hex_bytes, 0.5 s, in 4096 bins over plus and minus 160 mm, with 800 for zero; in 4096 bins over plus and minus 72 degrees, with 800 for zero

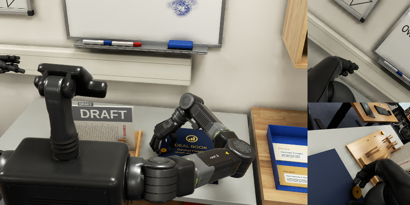R 37 891 1160, -3 100 9, -96 0 -28, 32, tips 15 23 125, 24 70 125, 6 71 125, -10 41 61, -22 40 57. L -508 571 1264, 85 30 43, 44 1 -90, 96, tips 15 12 123, 21 -106 124, 4 -106 125, -13 -107 122, -28 -104 102. Base. Camera 1823, 0 50 86, 100 1 0

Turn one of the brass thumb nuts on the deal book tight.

7F480E80B8158A38ECC5F7FD8247F58017CE8007FD7CC7FE8017FB82B7FB7FF8107FE7FB803800800800000800800800800800800800800800800800800800800800800800800
